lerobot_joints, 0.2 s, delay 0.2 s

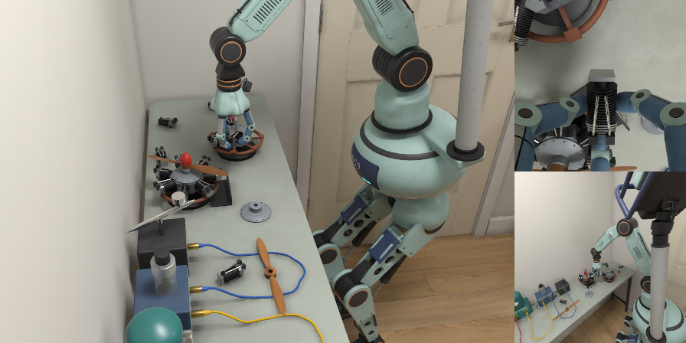R joints 3 16 110 2 44 -107, 428 -25 921, 0 1 -100, -21 98 1, 25, tips 0 -20 146, 20 11 146, -17 10 145. Torso joints 230. Base. Camera 762 1075 1618, -28 -77 -57, -94 35 0
{"j1.pos": 3.5, "j2.pos": 16.1, "j3.pos": 110.0, "j4.pos": 1.5, "j5.pos": 44.5, "j6.pos": -106.8, "grip.pos": 18, "thumb_x.pos": 0.0, "thumb_y.pos": -19.6, "thumb_z.pos": 146.1, "index_x.pos": 20.1, "index_y.pos": 11.3, "index_z.pos": 146.0, "middle_x.pos": -16.7, "middle_y.pos": 9.5, "middle_z.pos": 145.3, "t1.pos": 230.0, "forward.pos": 0.0, "left.pos": 0.0, "turn_left.pos": 0.0}

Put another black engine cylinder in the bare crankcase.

{"j1.pos": 12.0, "j2.pos": 17.1, "j3.pos": 114.0, "j4.pos": 3.0, "j5.pos": 40.0, "j6.pos": -139.0, "grip.pos": 7, "thumb_x.pos": 0.0, "thumb_y.pos": -7.7, "thumb_z.pos": 141.0, "index_x.pos": 6.0, "index_y.pos": 0.8, "index_z.pos": 139.0, "middle_x.pos": -5.0, "middle_y.pos": 1.9, "middle_z.pos": 139.4, "t1.pos": 230.0, "forward.pos": 0.0, "left.pos": 0.0, "turn_left.pos": 0.0}
